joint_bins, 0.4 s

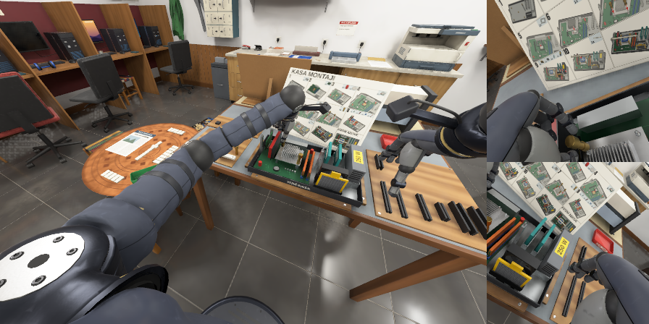R joints 105 47 -80 119 -106 92 -109, 499 -151 996, 0 0 -100, 100 0 0, 96, tips 15 -12 123, 21 106 124, 4 106 125, -13 107 122, -28 104 102. L joints 73 17 -53 75 31 -94 54, 695 128 890, 0 0 -100, -96 -27 -1, 9, tips 9 -30 124, 22 -62 126, 6 -45 69, -10 -41 62, -21 -40 56. Torso joints 546. Base. Camera 125 36 1263, 66 32 -68, 44 -90 0

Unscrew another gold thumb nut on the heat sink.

128 128 128 128 128 128 128 255 128 128 128 128 128 128 128 128 128 128 128 128 128 128 128 128 128 128 128 128 128 128 0 134 118 127 125 139 126 128 128 128 128 128 128 128 128 128 128 128 128 128
